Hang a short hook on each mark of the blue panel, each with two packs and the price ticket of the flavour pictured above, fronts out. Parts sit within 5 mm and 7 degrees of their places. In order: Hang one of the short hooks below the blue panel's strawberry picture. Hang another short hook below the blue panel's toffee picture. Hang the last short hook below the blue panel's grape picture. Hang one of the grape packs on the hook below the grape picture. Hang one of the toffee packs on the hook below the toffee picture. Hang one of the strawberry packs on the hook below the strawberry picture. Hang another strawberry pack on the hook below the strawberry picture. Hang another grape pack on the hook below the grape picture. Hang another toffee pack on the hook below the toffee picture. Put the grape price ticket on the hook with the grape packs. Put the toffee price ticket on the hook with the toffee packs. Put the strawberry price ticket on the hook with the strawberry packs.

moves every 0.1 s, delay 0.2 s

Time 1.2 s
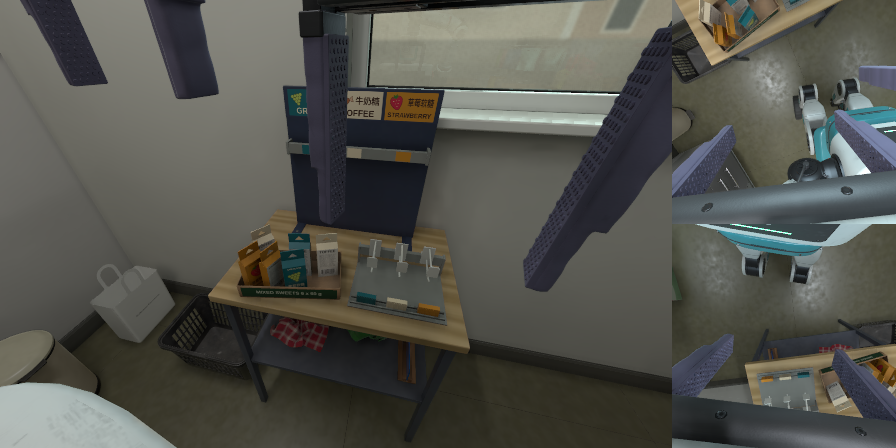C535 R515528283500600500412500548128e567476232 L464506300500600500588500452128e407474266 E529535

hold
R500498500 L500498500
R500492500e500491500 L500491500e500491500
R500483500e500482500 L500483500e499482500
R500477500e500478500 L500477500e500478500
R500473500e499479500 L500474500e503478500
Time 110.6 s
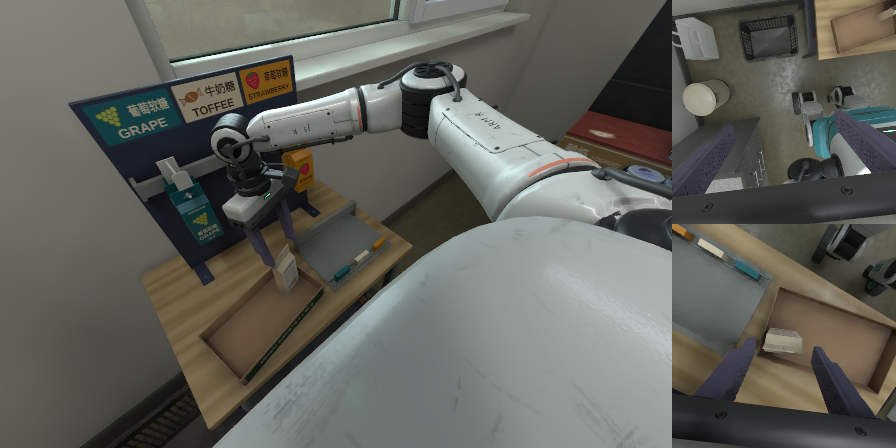C547 R468618337513599494456500410072e534537343 L419501216500600500572500569128e435470151 E456547

R500524500
R500521500
R500516500
R500509500
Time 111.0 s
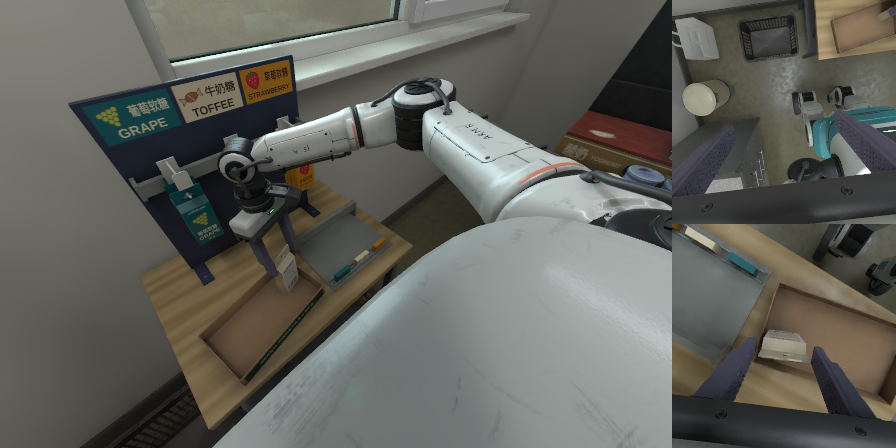C547 R469628337513599494456500410072e532542342 L419501216500600500572500569128e435470151 E456547

hold
hold
R500500500500500500497
R500500500500500500496
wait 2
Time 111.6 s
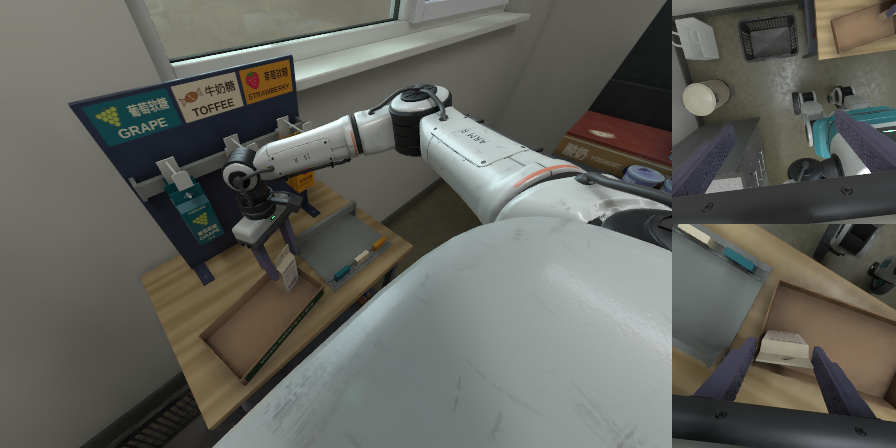C547 R468630337513599494456500410072e532543342 L419501216500600500572500569128e435470151 E456547

R500500500500500500497
hold
R500500500500500500497
hold
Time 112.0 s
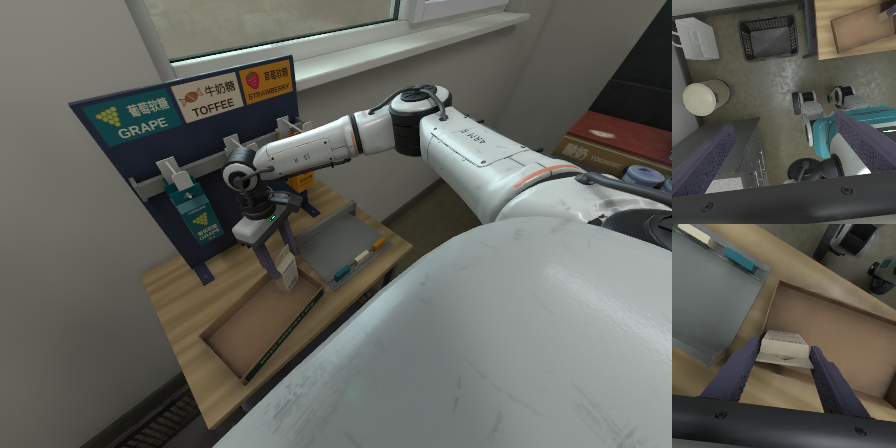C547 R468630337513599494456500410065e532543342 L419501216500600500572500569128e435470151 E456547

R500500500500500500497
hold
R500500500500500500497
hold
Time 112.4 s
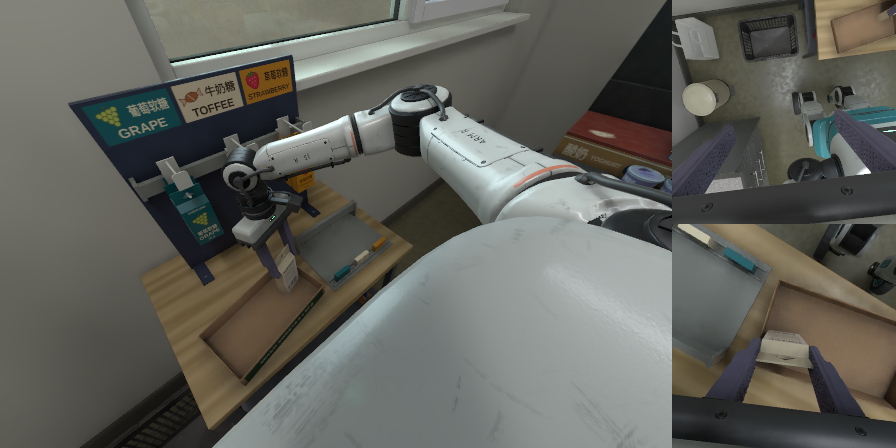C547 R468630337513599494456500410059e532543342 L419501216500600500572500569128e435470151 E456547

R500500500500500500497
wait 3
R500492500
R501483500
R500478500
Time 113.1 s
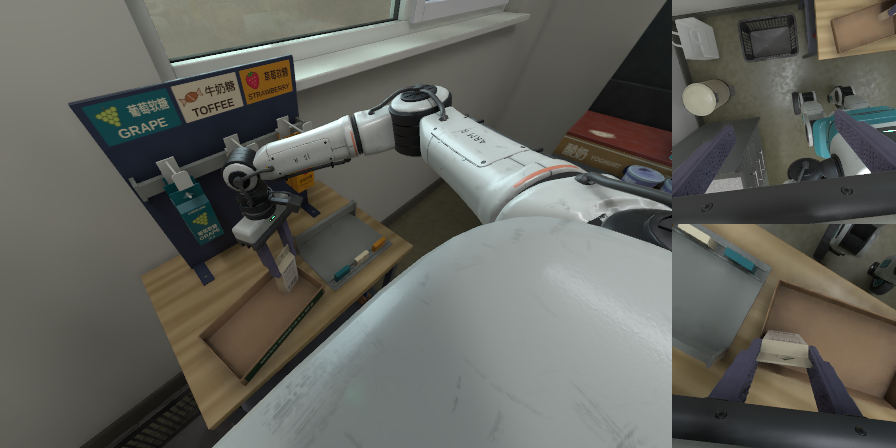C547 R469630337513599494456500410056e532542342 L419501216500600500572500569128e435470151 E456547

R500477500
R500473500
R500468500
R500460500500500500500e503478500
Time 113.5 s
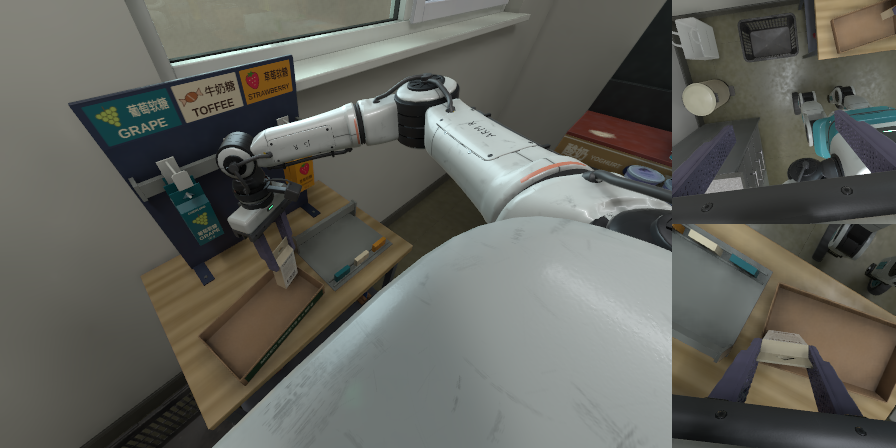C547 R469620337513599494456500410056e534538343 L419501216500600500572500569128e435470151 E456547

R501453499
R503451497
R505454495500502500500
R506462495500514500500
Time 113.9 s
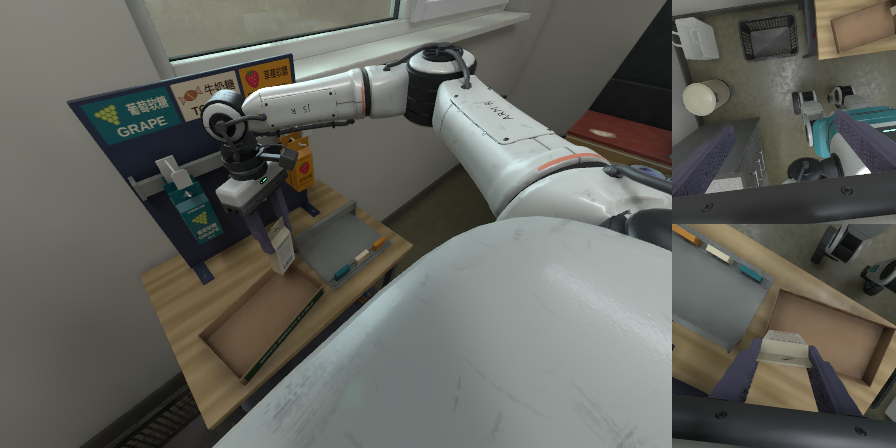C547 R469601336512599494456500410056e536528343 L419500216500600500572500569128e435469152 E456547

R505470496500527500500
R503483499499538500500
R501494503499546500500e512496501
R500500505500549500500e512497501
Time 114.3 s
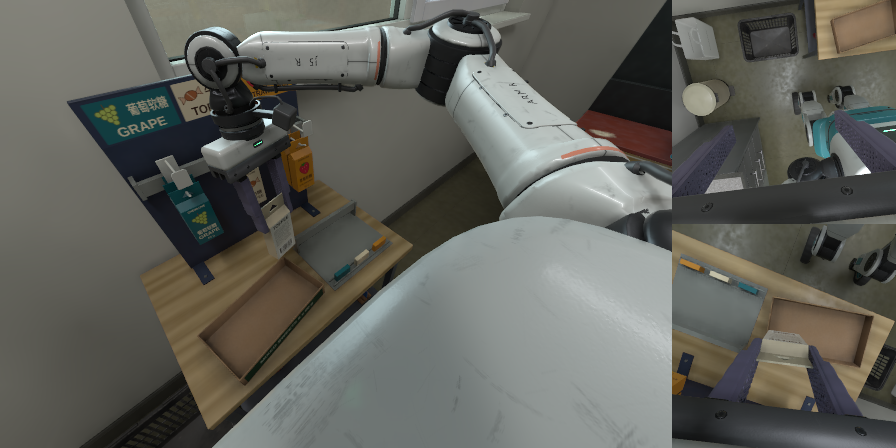C547 R471586335510599491433500426056e540523343 L419500216500600500572500569128e435469152 E456547

R499500504500549500500e513496500
R499500504499549500500
R500499505499550500500
R500499505500550500500
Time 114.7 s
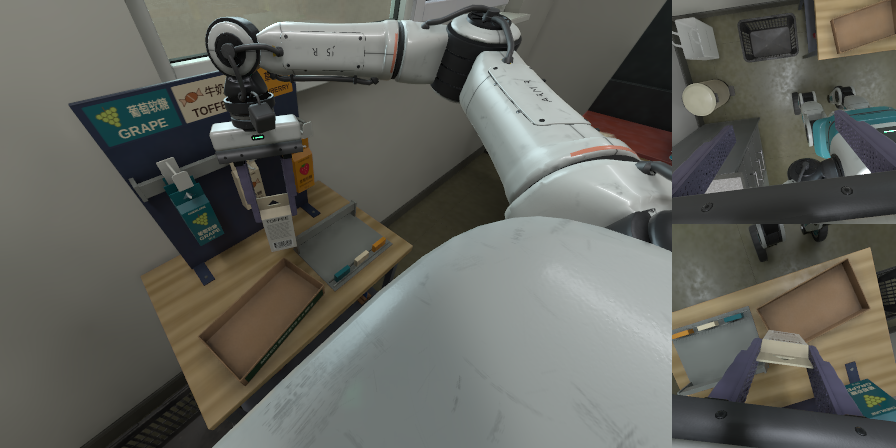C547 R471586336501599487401500489056e546522343 L419501216500600500572500569128e435470151 E456547

R499499506500549500500
R499499506500549500500
R500500507500549500500e512493498
R501500507500550500500
